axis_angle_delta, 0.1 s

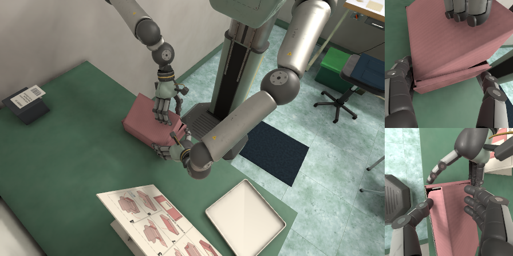R 516 34 915, 29 40 -87, 95 0 32, 60, tips 0 -40 145, 23 38 147, 0 38 147, -23 38 146. L 560 74 832, -31 -77 -56, -95 28 13, 126, tips 0 74 145, 23 -74 146, 0 -73 146, -23 -72 146. Base. Camera 867 364 1577, -46 -30 -84, -63 78 7

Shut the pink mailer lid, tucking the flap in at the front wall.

right position: 0.3 0.0 -0.1; rotation: -0.15 -0.99 0.00 0.7; gripper: 6.3; thumb: 0.0 -0.1 0.0; index: 0.0 0.4 0.0; middle: 0.0 0.4 0.0; ring: 0.0 0.3 0.0
left position: -0.2 0.0 0.0; rotation: -0.22 -0.03 -0.97 0.3; gripper: 12.5; thumb: 0.0 0.0 -0.1; index: 0.0 0.8 0.3; middle: 0.0 0.3 0.2; ring: 0.0 0.0 0.0
base: 0.0 0.0 0.0
